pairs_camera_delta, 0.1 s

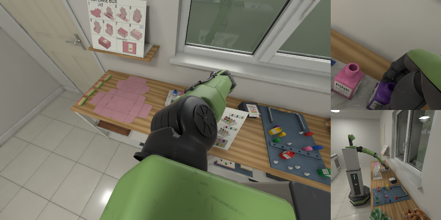R 213 -127 964, -15 48 86, 27 -82 50, 30, tips 15 25 125, 24 71 125, 6 71 126, -10 41 59. Base. Head -72 56. Camera 1541, 0 -56 -83

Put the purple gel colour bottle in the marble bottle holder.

position x=+0 y=+0 z=+0 rotation rx=-0.1 ry=-0.3 rz=-0.3 grip=+3 thumb thumb_x=+0 thumb_y=-2 thumb_z=+0 index index_x=-1 index_y=+3 index_z=+0 middle middle_x=+0 middle_y=+3 middle_z=+0 ring ring_x=+0 ring_y=+0 ring_z=+1 | base forward=+0 left=+0 turn_left=+0.0
